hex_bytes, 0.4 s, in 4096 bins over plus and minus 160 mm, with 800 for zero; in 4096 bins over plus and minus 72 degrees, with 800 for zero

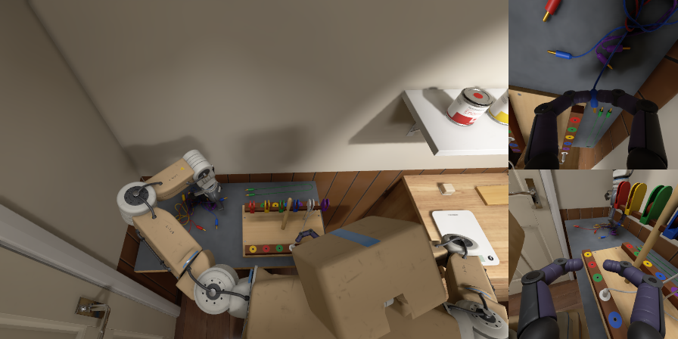R 137 855 285, -91 29 28, 30 0 95, 27, tips 0 -22 130, 0 21 131. L -136 940 495, 15 99 8, -36 -3 93, 4, tips 0 12 128, 0 -9 129. Base. Camera 1012, 0 82 57, 100 0 0

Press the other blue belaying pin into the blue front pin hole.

8027FA802800800800CA08008008008008008007EA8302427435BD69EFFF800800800800800800800800800
